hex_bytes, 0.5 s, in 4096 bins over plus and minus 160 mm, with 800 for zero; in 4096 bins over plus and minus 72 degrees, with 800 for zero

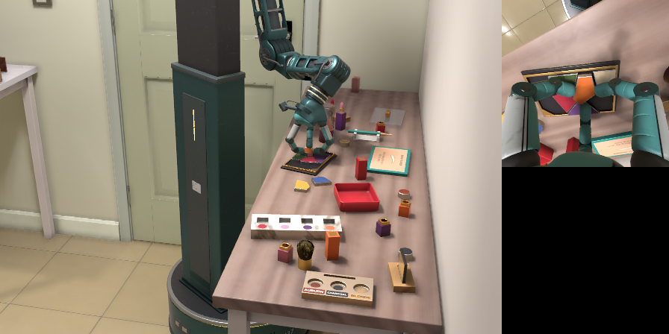R 166 689 1635, 0 100 0, 91 0 42, 32, tips 0 -25 136, 21 12 136, -20 12 136. Base. Camera 710, 0 41 91, 100 0 0

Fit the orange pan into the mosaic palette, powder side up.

7FE80784A800800800E27800800800800800800800800800800800800
